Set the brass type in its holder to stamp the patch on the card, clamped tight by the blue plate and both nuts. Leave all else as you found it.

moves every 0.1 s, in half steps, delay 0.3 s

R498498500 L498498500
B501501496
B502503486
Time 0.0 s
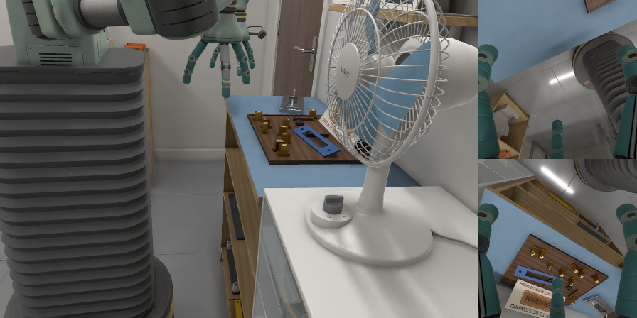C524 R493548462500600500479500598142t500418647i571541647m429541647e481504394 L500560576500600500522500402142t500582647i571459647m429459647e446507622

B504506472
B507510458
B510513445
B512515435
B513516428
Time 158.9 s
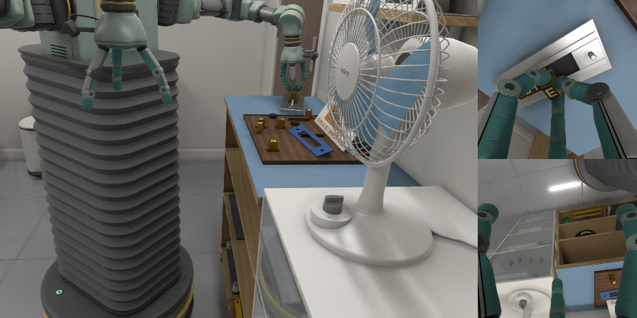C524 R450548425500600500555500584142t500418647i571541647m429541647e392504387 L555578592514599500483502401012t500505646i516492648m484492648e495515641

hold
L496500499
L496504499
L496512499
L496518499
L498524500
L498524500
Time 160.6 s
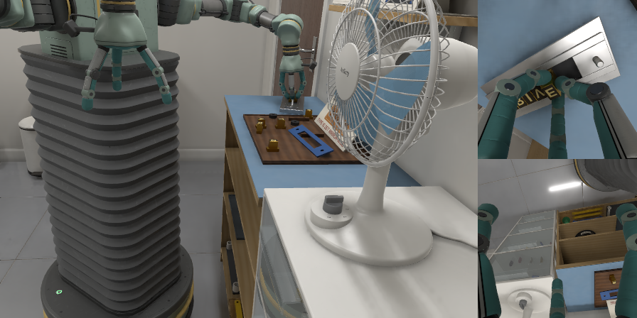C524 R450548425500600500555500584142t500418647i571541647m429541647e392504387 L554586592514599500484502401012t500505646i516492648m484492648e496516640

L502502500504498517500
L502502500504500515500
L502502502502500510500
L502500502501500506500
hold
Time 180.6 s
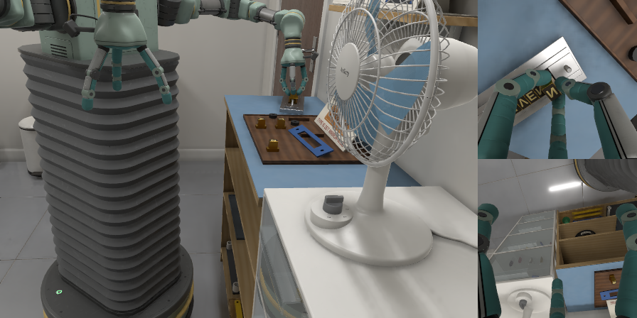C524 R450548425500600500555500584142t500418647i571541647m429541647e392504387 L554581585509596474478476405011t500505645i516492648m483493648e493514643

L497500504
L498502502
L498504502
L498504502
L498504502
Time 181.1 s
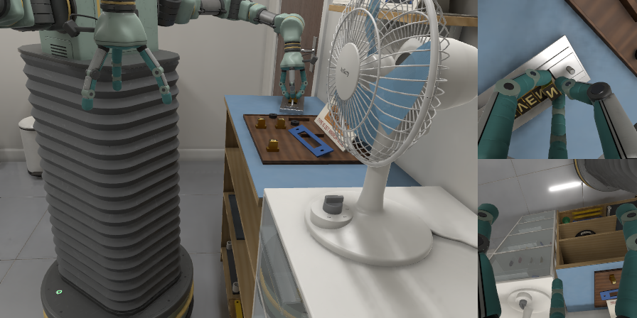C524 R450548425500600500555500584142t500418647i571541647m429541647e392504387 L554584585509596474478476405011t500505645i516492648m483493648e493514642

L496502501
hold
L494498501502500502500
L496498501501500506500
L500498500502500510500
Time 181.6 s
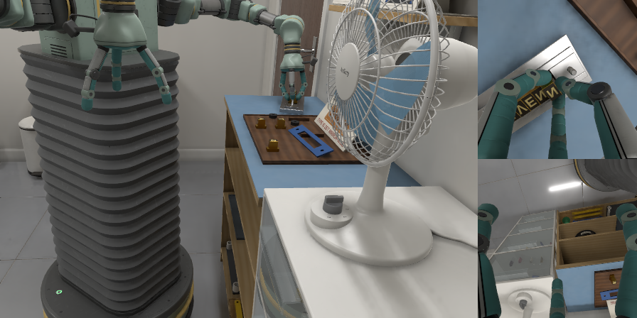C524 R450548425500600500555500584142t500418647i571541647m429541647e392504387 L554585585509596474478476405012t500505645i516492648m483493648e493514642

L504500501502500514500
L504502501504500517500
L504504501504500517500
L504502501
L502502500501500506500
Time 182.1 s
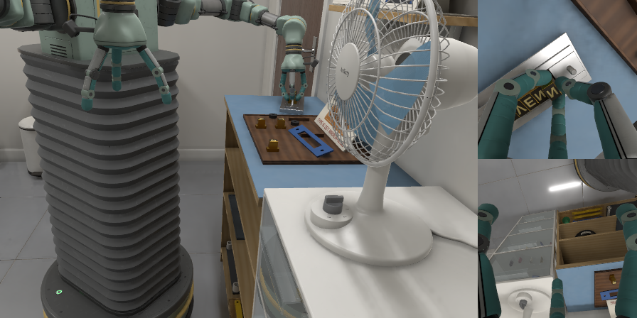C524 R449548425500600500555500584142t500418647i571541647m429541647e392504387 L554586585504597475479476405012t500505645i516492648m483493648e495515641

hold
hold
hold
Lt500505501i509495500m491495500
Lt500508502i508496499m492496499
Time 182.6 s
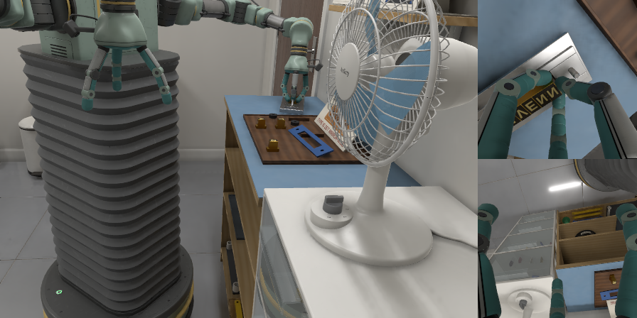C524 R450548425500600500555500584142t500418647i571541647m429541647e392504387 L554587585496597476482476405012t500505645i516492648m483493648e499517638

Lt500510502m493496498
L498496500t500503501i508495499m493495499
Lt500498500i503497500m497497500
Lm499498501
Lt500497500
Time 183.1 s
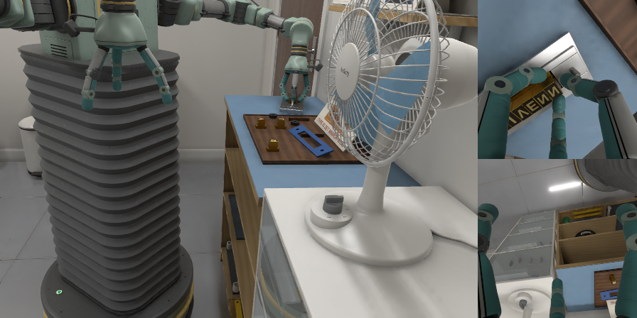C524 R450548425500600500555500584142t500418647i571541647m429541647e392504387 L555587585496597476482476405028t500514647i523489647m477489646e499517638

Li499500500m501499500
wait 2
L496474499
L497452493500502498500
L498442459505512493500
L500450419508526485500
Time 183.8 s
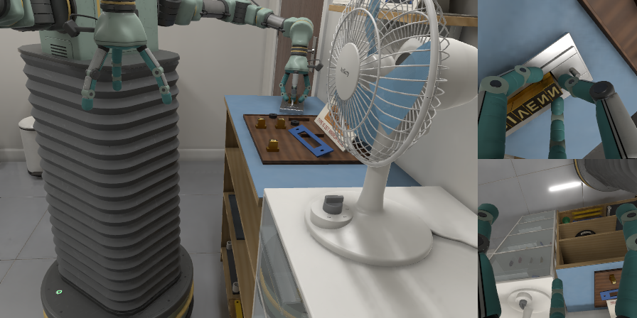C524 R450548425500600500555500584142t500418647i571541647m429541647e392504387 L555587585496597476481476405029t500510647i525486647m475486647e499517638

L500472379513540478500
L501488357516548474500
L501498344520552473500e583522405
L501500342520552473500
L501500342522554473500
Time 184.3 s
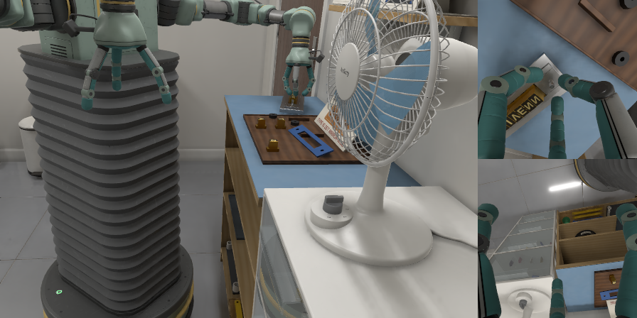C524 R449548425500600500555500584142t500418647i571541647m429541647e392504387 L555578572501598481465483408029t500510647i525486647m475486647e503518634

L501502344524554475500
L501502344526554478500
L501502344527552480500
L503502347527550480500
L500502352527548482500
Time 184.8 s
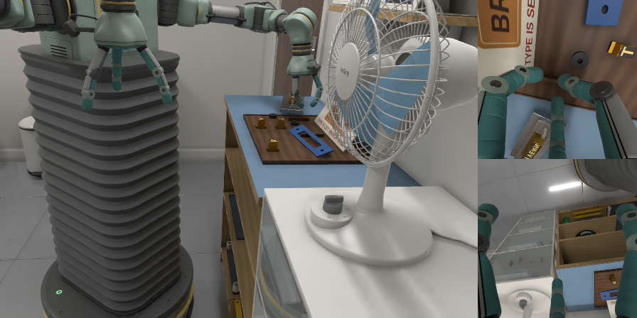C524 R450548425500600500555500584142t500418647i571541647m429541647e392504387 L556579538515599494430507429029t500510647i525486647m475486647e520522611

L501502371524544485500
L500502393522538489500
L499500423517526492500
L498498447511518494500
L498498473
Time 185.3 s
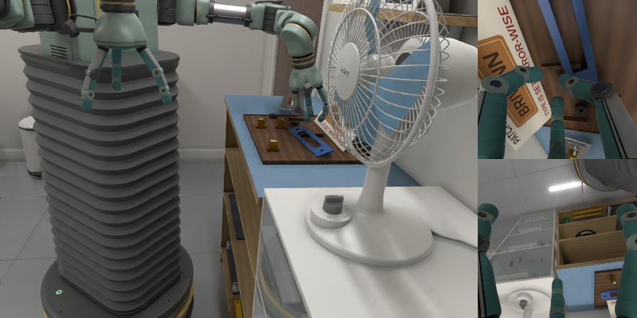C524 R450548425500600500555500584142t500418647i571541647m429541647e392504387 L558580507528596506412528461029t500510647i525486647m475486647e531519576

L499498490
hold
L500498502500500500500
hold
Lt500511500i511493500m489494500
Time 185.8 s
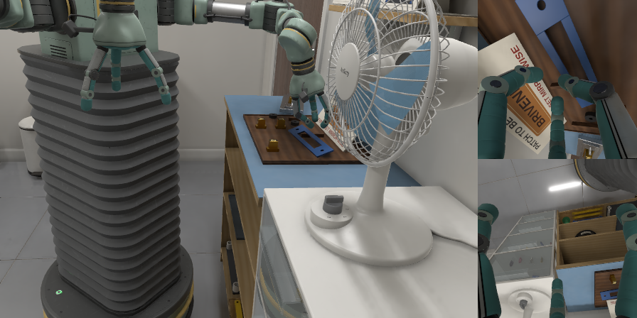C524 R449548425500600500555500584142t500418647i571541647m429541647e392504387 L558580498532594510410533473029t500510647i525486647m475486647e531517562

Lt500510498m488493500
Lt500511499i511493500
Lt500515500
Lt500518501
Lt500518501
Lt500513500
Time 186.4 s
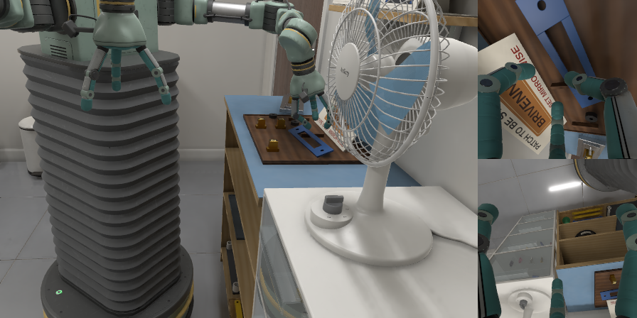C524 R449548425500600500555500584142t500418647i571541647m429541647e392504387 L558581498532594510410533473051t500520646i535480647m465480647e531517562

Lt500507500
hold
hold
hold
hold
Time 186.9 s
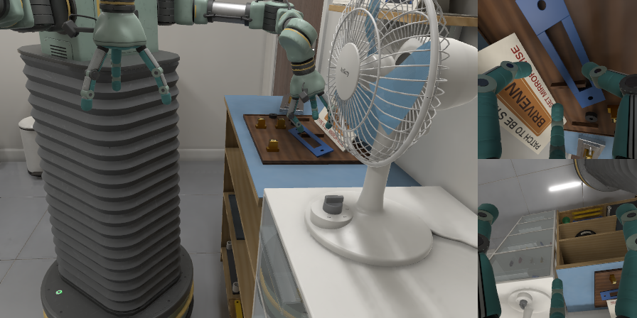C524 R449548425500600500555500584142t500418647i571541647m429541647e392504387 L558581498532594510410533473069t500542647i537478647m463479647e531517562

L499498504
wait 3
L494512501500502500500
L490526499
L492536499
L498534500498502500500
L504528503
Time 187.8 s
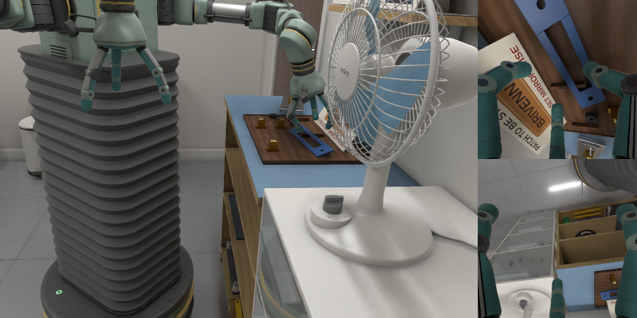C524 R449548425500600500555500584142t500418647i571541647m429541647e392504387 L558582498532594510410533473070t500543647i537478647m463479647e531517562

L505522505
L503512505500500500500
hold
hold
hold
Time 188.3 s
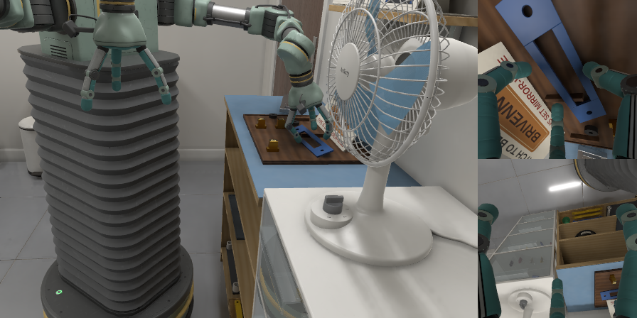C524 R449548425500600500555500584142t500418647i571541647m429541647e392504387 L558589498532594509409533474070t500543647i537478647m463479647e531522562

Lt500493500i490506500m509505500
Lt500483499
Li492505500
hold
Li498502499m503503499
Li496505499m505505499
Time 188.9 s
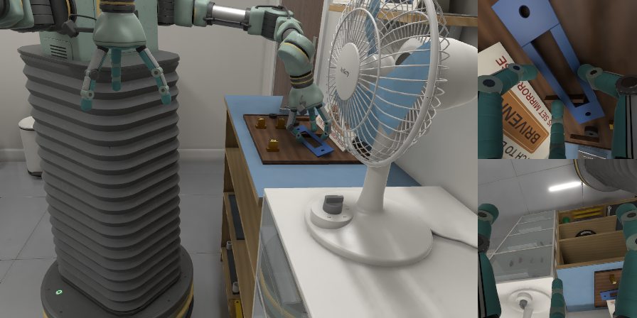C524 R449548425500600500555500584142t500418647i571541647m429541647e392504387 L558589498532594509409533474057t500537647i531482647m469482647e531522562

Li495507498m506508498
Li494509498m507510498
Li494510497m507511497
Li495511497m506512497
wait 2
L498492500499500504500t500494499i501499500m499499500
L500482498497500508500t500498500i500499500m500499500
L503482496496500514500t500501500i501499500m499499500
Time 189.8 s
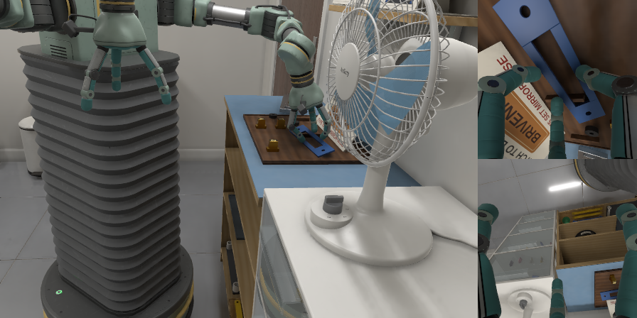C524 R449548425500600500555500584142t500418647i571541647m429541647e392504387 L558589498532594509409533474048t500534648i527484647m474484647e531522562

L507484497495500518500t500504500i502499500m498499500
L507494497495500519500t500506500i504498500m495498500
L507496495493500521500t500511499i511494500m488494500
L507498495493500521500t500510499i511494500m488494500
L507496495493500521500
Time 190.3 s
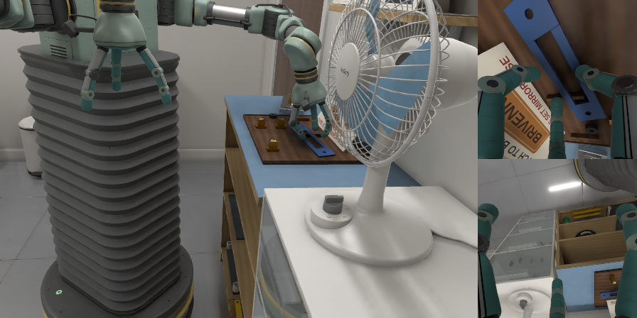C524 R449548425500600500555500584142t500418647i571541647m429541647e392504387 L558587497525596507407526474050t500535648i528484647m473484647e531521562

L507498497495500521500
L507498497495500521500i502499500
L506498499495500518500
L504498499496500514500
L502496498497500508500
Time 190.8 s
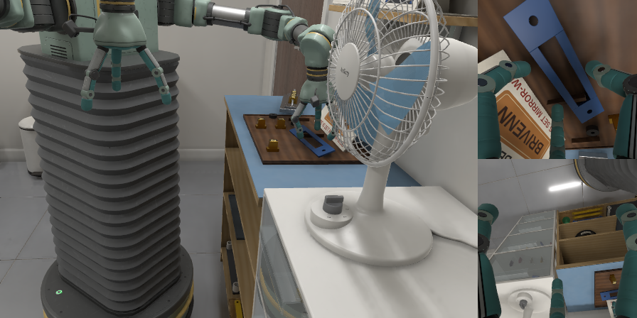C524 R449548425500600500555500584142t500418647i571541647m429541647e392504387 L560587496510599503404510473075t500546647i539478647m461477647e531522561

L498496500
hold
hold
hold
L500512502
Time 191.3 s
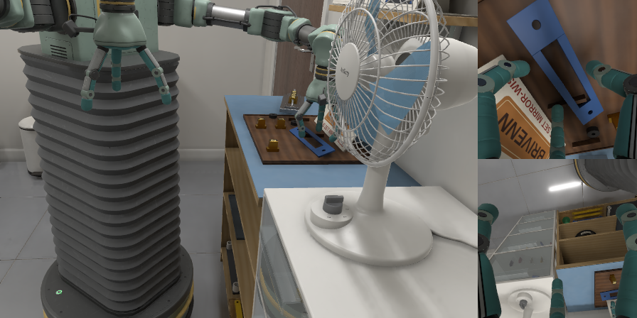C524 R449548425500600500555500584142t500418647i571541647m429541647e392504387 L561587495500600500404500473076t500547647i540477647m460477647e531522559

L498526502
L488528498
L478516497
L471504494
L467500493
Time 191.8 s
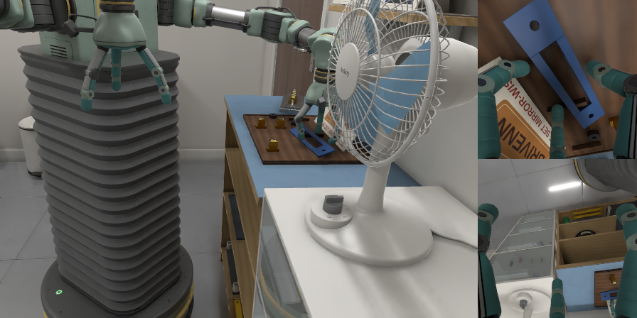C524 R449548425500600500555500584142t500418647i571541647m429541647e392504387 L560590495500600500404500473076t500547647i540477647m460477647e530523559

L463500492
L463500492e499512496
L463500492e499512494
L467500493e496516497
L475500494e497510493
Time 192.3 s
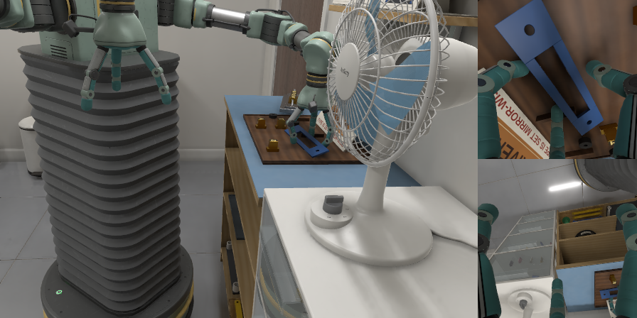C524 R449548425500600500555500584142t500418647i571541647m429541647e392504387 L554591493500600500404500473077t500547647i540477647m460476647e530525559

Le499504492
hold
L498498502
hold
hold
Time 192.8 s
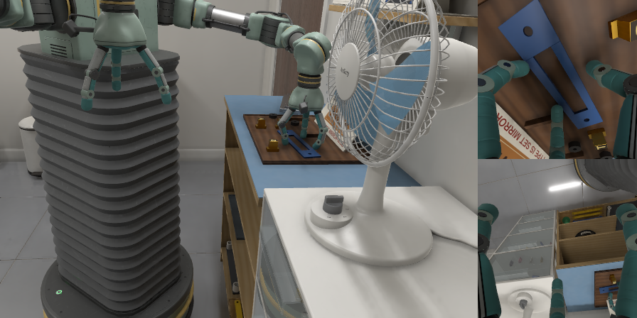C524 R449548425500600500555500584142t500418647i571541647m429541647e392504387 L549592492500600500404500473077t500547647i540477647m460476647e530527560

hold
L506500511
L511500518
L511500518
L506500511500502500500
hold
